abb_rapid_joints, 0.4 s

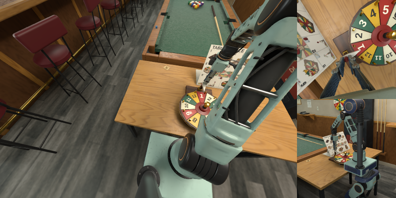R joints 10 31 -6 96 3 53 -94, 530 -129 140, 0 0 -100, -98 22 0, 17. Torso joints 340. Base. Camera -14 151 660, 50 12 -86, 24 -97 0
MoveAbsJ [10.2,31.5,-5.5,95.7,3.3,53.0,-94.4], vmax, fine, tool0;
g_MoveTo 17.0;
Set_torso [339.8];
Set_base [0.0,0.0,0.0];

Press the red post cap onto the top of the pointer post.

MoveAbsJ [10.2,31.8,-5.5,95.6,3.3,52.8,-94.3], vmax, fine, tool0;
g_MoveTo 7.2;
Set_base [0.0,-0.1,0.0];
